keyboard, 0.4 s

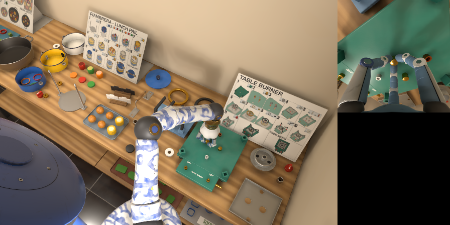R 195 1160 658, 0 100 1, 100 0 -1, 11, tips 0 -12 145, 12 6 145, -13 8 146. Base. Camera 2079, 1 81 58, 100 -1 0

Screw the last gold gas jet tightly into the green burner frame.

> k1 e47 j1 x11
